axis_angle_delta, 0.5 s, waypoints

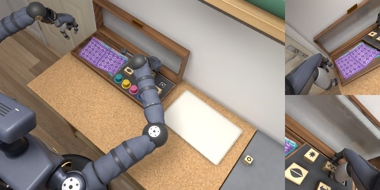R 691 -121 59, 1 1 -100, 100 -7 1, 19, tips 15 30 124, 23 64 125, 7 64 125, -10 43 56, -22 42 51. L 589 273 168, -1 -9 -100, -100 9 0, 19, tips 15 -23 124, 15 -70 126, 6 -43 74, -10 -41 66, -21 -39 60. Base. Camera 55 -492 1081, 43 27 -86, 57 -82 2

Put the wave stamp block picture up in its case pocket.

right position: 0.0 0.0 -0.5; rotation: -0.73 0.24 0.64 0.1; gripper: 0.4; thumb: 0.2 1.6 -0.5; index: 0.0 -0.8 -0.2; middle: 0.0 -0.7 -0.3; ring: 0.0 0.0 0.0; little: 0.0 0.0 0.1
left position: 0.0 0.0 0.0; gripper: 1.8; thumb: 0.0 -0.1 0.0; index: 0.0 0.0 0.0; middle: 0.0 0.0 0.0; ring: 0.0 0.0 0.0; little: 0.0 0.0 0.0
base: 0.0 0.0 0.0
